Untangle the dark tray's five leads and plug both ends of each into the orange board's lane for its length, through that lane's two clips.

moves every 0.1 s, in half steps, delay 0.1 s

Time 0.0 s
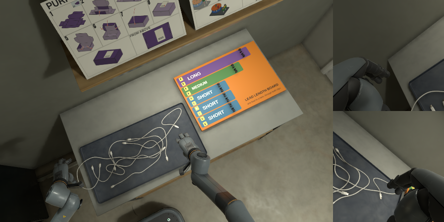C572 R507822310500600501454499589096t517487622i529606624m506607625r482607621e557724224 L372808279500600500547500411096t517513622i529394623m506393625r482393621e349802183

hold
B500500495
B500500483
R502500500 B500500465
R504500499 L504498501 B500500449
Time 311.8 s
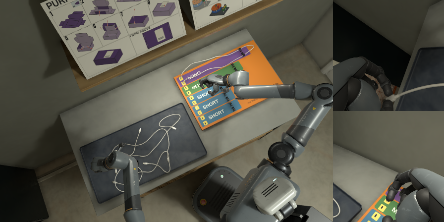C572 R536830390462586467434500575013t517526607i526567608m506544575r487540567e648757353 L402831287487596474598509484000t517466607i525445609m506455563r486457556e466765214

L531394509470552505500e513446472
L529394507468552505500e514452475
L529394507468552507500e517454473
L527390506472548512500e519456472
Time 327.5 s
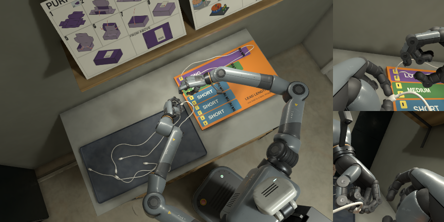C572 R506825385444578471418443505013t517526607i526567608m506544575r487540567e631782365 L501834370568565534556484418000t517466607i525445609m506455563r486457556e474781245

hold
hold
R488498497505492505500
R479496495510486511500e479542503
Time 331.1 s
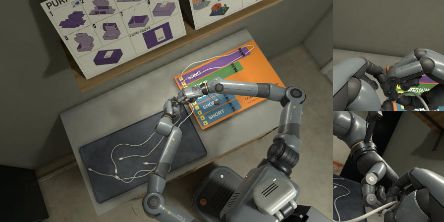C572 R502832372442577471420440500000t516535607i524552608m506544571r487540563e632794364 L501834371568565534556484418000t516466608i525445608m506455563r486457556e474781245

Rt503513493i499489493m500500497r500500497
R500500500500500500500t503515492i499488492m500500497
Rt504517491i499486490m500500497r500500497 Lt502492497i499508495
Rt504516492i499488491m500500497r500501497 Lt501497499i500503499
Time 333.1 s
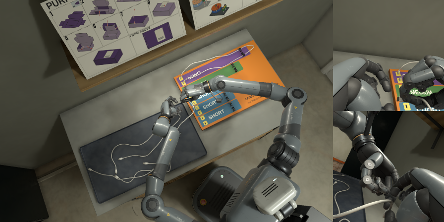C572 R506833376444578473419442499000t516536608i524552610m506545563r486543556e633794363 L498831369568565534556484419009t517472607i525436609m506456575r487459566e473779243

R493522597527498447500t502510496i499490494r500500501 L429522471498506500500
R490526602530500443500t503511495i499489493 L421544471499508498500
R491530588529500445500t503513494i499487491 L425550470499510498500
R496534571526498453500t503515492i499486489e418488509 L431546471498510500500
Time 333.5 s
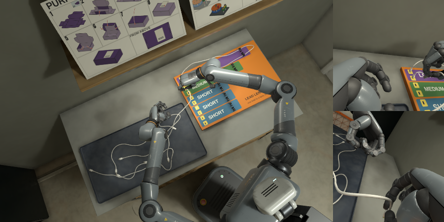C572 R507840399482598490403480489000t516536608i524552610m506545563r486543556e620787368 L481836362570564530552483416009t517472607i525436609m506456575r487459566e471785238

R499538547517498471500t504516491i499485488 L446536477500508500500
R504544528t504518490i499483487 L463526483
R507552514 L481514491500502500500
R506552508t503514493i499486490r500500499
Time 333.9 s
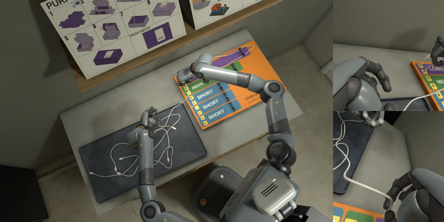C572 R508850408500600499401499487000t516536608i524552610m506545563r486543557e607787369 L470844357572564527547483414009t517472607i525436609m506456575r487459566e472793238

R505548503t502509495i499491493
R504544499t502509496i499491494
R502526499
R500508500
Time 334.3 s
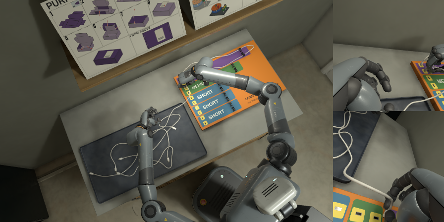C572 R509860409499600499401499487000t516536608i524552610m506545563r486543556e606792368 L470844357572564526547482414009t517472607i525436609m506456575r487459566e473794238

hold
hold
hold
hold
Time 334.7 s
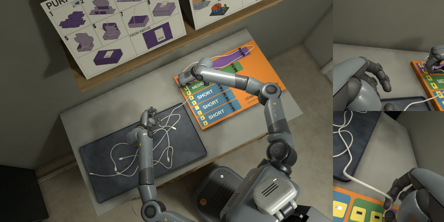C572 R509860409499600499401499487000t516536608i524552610m506545563r486543556e605793368 L470844357572564526547482414009t517472607i525436609m506456575r487459566e473794238

hold
hold
hold
hold
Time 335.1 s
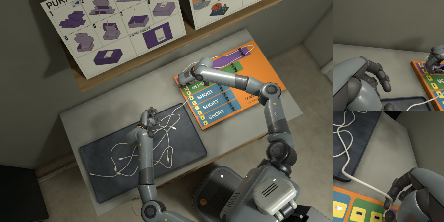C572 R509860409499600499401499487000t516536608i524552610m506545563r486543556e605792368 L470844357572564526547482414009t517472607i525436609m506456575r487459566e473794238

hold
hold
hold
hold
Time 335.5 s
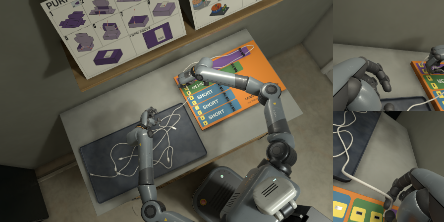C572 R509860409499600499401499487000t516536608i524552610m506545563r486543556e605792368 L470844357572564526547482414009t517472607i525436609m506456575r487459566e473794238

hold
hold
hold
hold
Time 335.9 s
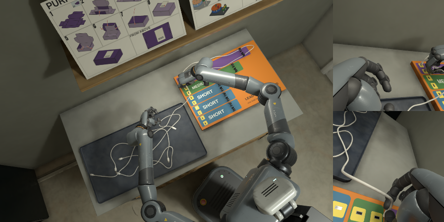C572 R509860409499600499401499487000t516536608i524552610m506545563r486543556e605792368 L470844357572564526547482414009t517472607i525436609m506456575r487459566e473794238

hold
hold
hold
hold
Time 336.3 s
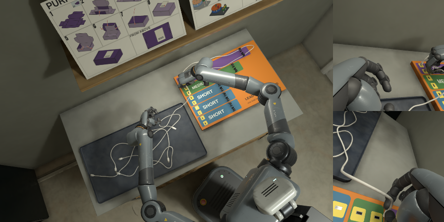C572 R509860409499600499401499487000t516536608i524552610m506545563r486543556e605792368 L470844357572564526547482414009t517472607i525436609m506456575r487459566e473794238

hold
hold
hold
hold
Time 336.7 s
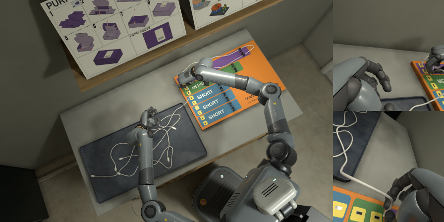C572 R509860409499600499401499487000t516536608i524552610m506545563r486543556e605792368 L470844357572564526547482414009t517472607i525436609m506456575r487459566e473794238

hold
hold
R500500500498502500500
R500502500493504496500
